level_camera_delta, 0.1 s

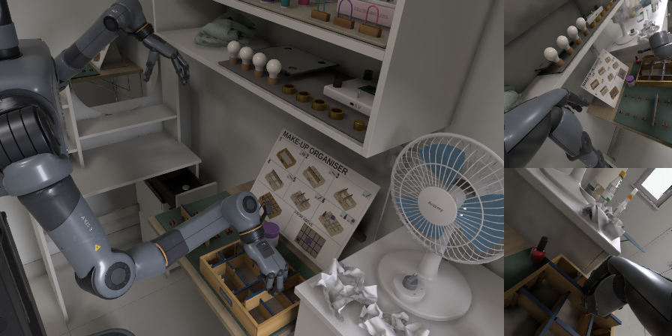R 97 798 703, 4 100 -7, 65 -8 -76, 0, tips 17 38 122, 24 54 124, 6 53 124, -14 42 57. L -245 456 1214, 0 100 0, -100 0 0, 96, tips 17 13 122, 29 -106 123, 6 -107 125, -18 -107 121. Base. Camera 1669, 3 54 84, 100 -6 0

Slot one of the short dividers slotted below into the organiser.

R500513500500500500500t503521491i499489495m500489494r500500500 L500500500 B500500500
